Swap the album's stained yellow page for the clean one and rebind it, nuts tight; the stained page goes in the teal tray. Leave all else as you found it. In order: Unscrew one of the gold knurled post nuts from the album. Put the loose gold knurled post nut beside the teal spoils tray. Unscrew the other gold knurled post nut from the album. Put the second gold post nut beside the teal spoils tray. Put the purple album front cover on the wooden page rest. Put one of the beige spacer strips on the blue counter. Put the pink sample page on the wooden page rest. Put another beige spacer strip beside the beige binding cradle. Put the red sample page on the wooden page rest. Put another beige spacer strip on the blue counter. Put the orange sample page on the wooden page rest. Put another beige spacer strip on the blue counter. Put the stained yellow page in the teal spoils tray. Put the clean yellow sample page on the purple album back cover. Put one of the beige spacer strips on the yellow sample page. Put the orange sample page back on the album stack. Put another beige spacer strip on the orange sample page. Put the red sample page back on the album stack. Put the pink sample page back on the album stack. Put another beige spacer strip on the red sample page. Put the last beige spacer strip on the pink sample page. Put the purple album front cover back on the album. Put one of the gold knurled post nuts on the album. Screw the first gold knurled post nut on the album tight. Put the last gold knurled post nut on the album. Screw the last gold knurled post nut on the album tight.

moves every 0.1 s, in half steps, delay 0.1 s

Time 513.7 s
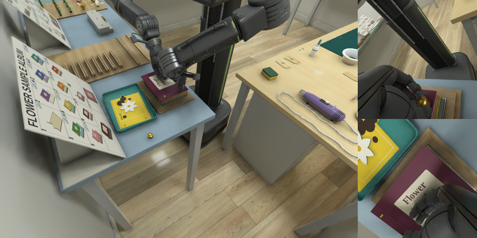C550 R486621406549521416489598519017t513524604i520555605m505553604r492534556l482533550e432582503 L503627396500600500479500402008t519471604i519445605m504456603r491464547l481465543e559549387

Lt500501500i500498500m500495501
Lt500502500i500497500m500494501
Lt498507500i500494500m500488501r500500501l500501502
Lt496508500i500492500m501488501r500501503l500501503
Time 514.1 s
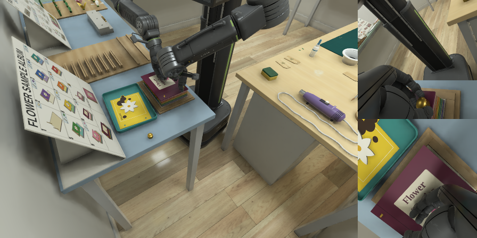C550 R486620406549521416489598518018t513524604i520555605m506555605r492534556l482533550e432583503 L504627396500600500477500403014t519473604i519443605m504450604r491464547l481465543e558549387

Lt494509501i501493501m501489501r501503504l501502503
Lt495505501i501494501m501497501r500501505l501501504
Lt497501501
L501502502t499498500r500499503l500500503
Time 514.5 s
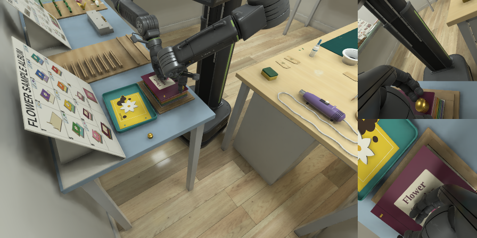C550 R486620406549521416489598518018t513524604i520555605m506555605r492534556l482533550e432582503 L504627396500600500477500403031t513482605i520436605m505440605r491466553l482467548e558549387

Rm500508501 Li500500501r500500502
Lr500500502l500500502
Li500505500m500501500
L498502501500470500500t500497499i500503499
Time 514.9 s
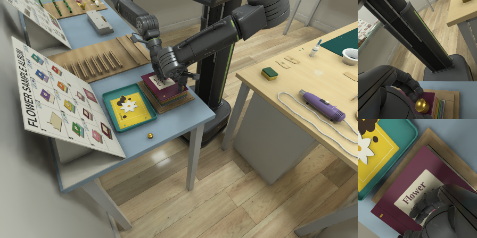C550 R486620406549521416489598518018t513524604i520555605m505555606r492534556l482533550e432582503 L504627396500600500477500403030t513481605i520435606m505441605r491466555l482467550e558549387

L498500501500424500500t500491498i500506499m500504499r500500499l501500499e554498499
L498500501500380500500t501490498m500504499r500500497l501500498
L501498502500356500500t501491498i499504499m500504499e617490508
L501498502501346502500t501492498i499504499m500504499r500500498l500500498
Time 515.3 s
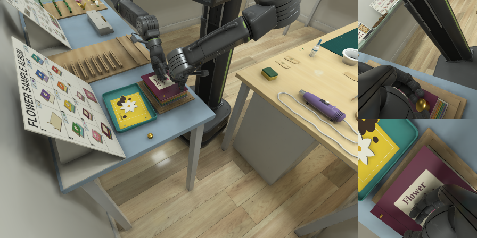C550 R486621406549521416489598518018t513524604i520555605m505555605r492534556l482533550e432582503 L504627396501600499518499402018t512474603i520442605m505445604r491466553l482467549e565548387

L503498503500342503500t502491498i499504500m500504499r500500498l500500498
Rm500508500 L501498504503372503500t502490497i500503500m500504499r500500498e597502525
L500496506502420506500t503489497i500503500m500504499l500499498
Lt504488496i500504499m500505498r500499498
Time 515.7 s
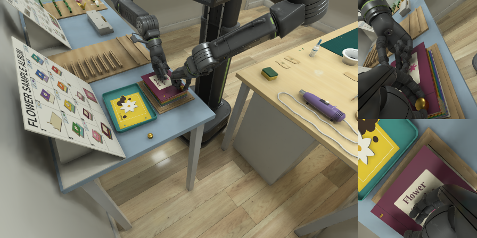C550 R486621406549521416489598518017t513524604i520555605m505554605r492534556l482533550e432582503 L504627396501600500582499443011t510471603i519446604m505448604r491466551l482467547e583547390

L497498505501486502500t506486496i499505499m500506498
Lt506485495i499506499m499506498l500499499
Rm500509502 L500500506t506483494m499506498r500499499
Rm500510502 L500500506500512500500t507481493i499506498m500506498l500499499
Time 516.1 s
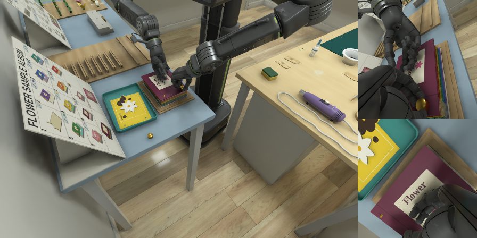C550 R486620406549522416489598519017t513524604i520555605m505554605r492534556l482533550e432582503 L504627396500600500588500452009t509471603i519448604m505450603r492465549l482466545e587548391

L501500504500530500500t507480492i499507498m500506498r500500499
L501500504500546500500t507479491m500507497r500500499l501500499
L500500506500554500500t507478491i499508498r500500498
Rm501509501 L500500506500558500500i499509497l500500499
